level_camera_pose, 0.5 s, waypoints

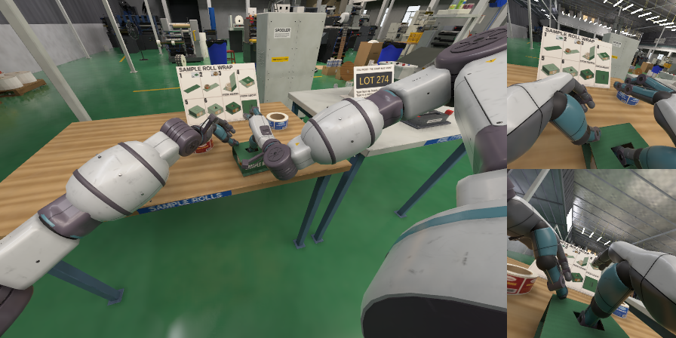R -18 334 608, -32 57 75, -6 -81 59, 119, tips 21 -14 151, 30 128 154, 6 130 154. L -85 352 606, 64 67 38, 34 20 -92, 46, tips 20 -25 153, 30 -91 154, 6 -92 154. Camera 436, 0 65 76, 100 0 0
R496584402468557575494419559119t500500500i500500500m500500500 L479588402564567538534520408046t500500500i500500500m500500500

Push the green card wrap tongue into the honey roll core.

R496584402468555577495418557117t503505501i500502500 L479588402563567538535520408046t501500500m500501500
